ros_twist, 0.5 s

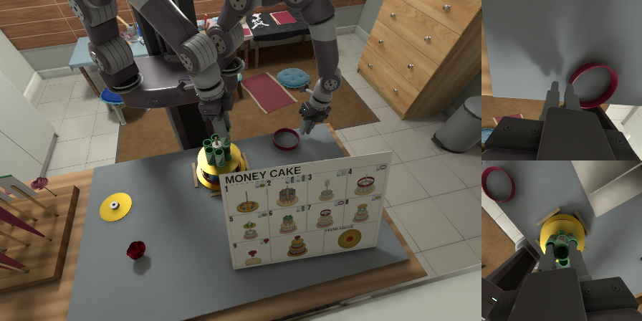R 398 113 243, 8 15 -99, 91 -42 1, 26. L 304 438 56, 1 -19 -98, 4 -98 19, 13. Base. Camera 868 65 725, -58 11 -81, 23 97 -3

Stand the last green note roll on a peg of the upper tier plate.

right_twist: {linear: {x: -0.005, y: 0.004, z: -0.010}, angular: {x: 0.01, y: 0.00, z: 0.05}}
right_gripper: {position: 0.025}
left_twist: {linear: {x: 0.000, y: 0.000, z: 0.000}, angular: {x: 0.00, y: 0.00, z: 0.00}}
left_gripper: {position: 0.013}
cmd_vel: {linear: {x: 0.000, y: 0.000}, angular: {z: 0.000}}
